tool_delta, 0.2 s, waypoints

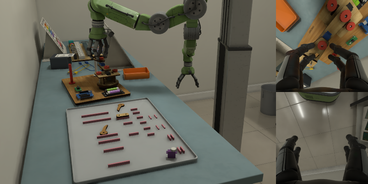R 339 716 1962, 0 100 0, -100 0 -6, 126, tips 18 -74 147, 18 74 147, -18 74 147, -18 -74 147. L -215 340 1415, -8 100 6, -49 1 -87, 38, tips 19 27 147, 18 -27 147, -18 -27 147, -18 26 147. Base. Camera 1314, -1 36 93, 100 3 0

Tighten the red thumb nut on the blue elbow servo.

R500500500t500500500i500500500m500500500r500500500 L502508499494500441501t500501500i500499500m500500499r500500499 B500500500
